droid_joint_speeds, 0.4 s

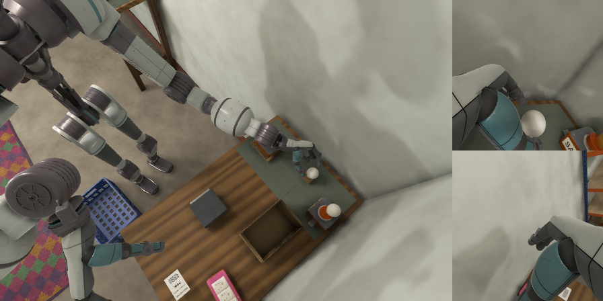R joints 95 61 -71 127 -135 107 -20, 662 -308 539, 76 19 -62, 7 -97 -21, 119, tips 21 -14 152, 30 130 154, 6 130 155. L joints 38 11 -8 66 -12 -34 97, 942 287 79, 73 -41 -55, -49 -87 0, 44, tips 21 -14 153, 22 -102 155, 9 -54 93. Torso joints 563. Base. Camera 779 -163 1083, -18 31 -93, 87 50 0

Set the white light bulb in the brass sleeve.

[0.00, 0.00, 0.00, 0.00, 0.00, 0.00, 0.00, 0.00, 0.000, 0.000, 0.000, 0.000, 0.000, 0.000, 0.000, 0.000, 0.000, 0.07, -0.05, 0.00, -0.15, -0.11, 0.07, 0.07, 0.71, 0.000, -0.011, 0.000, 0.000, 0.017, 0.000, 0.000, 0.000, 0.000, 0.000, 0.000, 0.000, 0.000]
